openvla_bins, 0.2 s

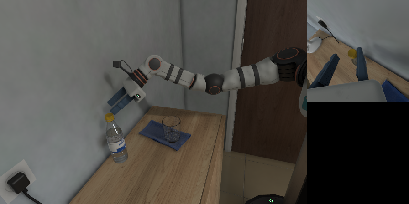R -153 3 680, -74 67 3, -34 -41 84, 59. Camera 556, -12 -87 -48

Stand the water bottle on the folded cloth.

128 128 128 127 129 128 155
